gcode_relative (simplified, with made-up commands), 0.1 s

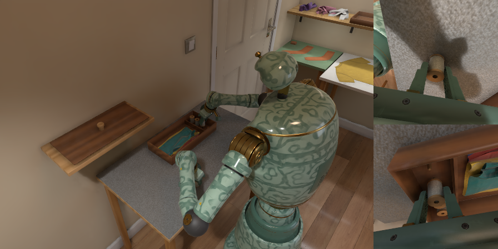R 579 -126 58, 38 0 -93, 0 100 0, 29. L 325 229 34, -2 -32 -95, 100 0 -2, 29. Base. Camera -253 897 1106, 53 -56 -63, -74 -67 -3

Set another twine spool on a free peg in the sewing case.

T1 G91 G1 X0.7 Y0.2 Z-3.9 A0.0 B0.0 C0.0 S23.2
T2 G91 G1 X0.0 Y0.0 Z0.0 A0.0 B0.0 C0.0 S24.0
